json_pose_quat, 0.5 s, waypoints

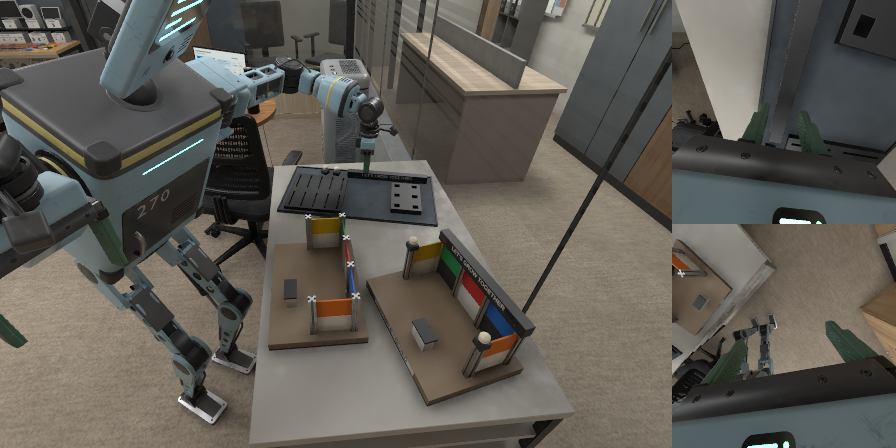R 378 -353 394, 0 1 -100, 0 -100 -1, 110. L 387 608 57, 0 -1 -100, 29 -96 1, 40. Base. Camera 751 -457 699, -32 70 -63, 91 42 1
{"right": {"position": [0.378, -0.353, 0.394], "rotation": [0.004, -1.000, 0.000, -0.002], "gripper": 0.110}, "left": {"position": [0.387, 0.608, 0.057], "rotation": [0.004, 0.989, 0.145, -0.002], "gripper": 0.040}, "base": [0.000, 0.000, 0.000]}

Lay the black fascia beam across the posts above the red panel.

{"left": {"position": [0.454, 0.628, 0.044], "rotation": [-0.001, 0.989, 0.145, 0.003]}}
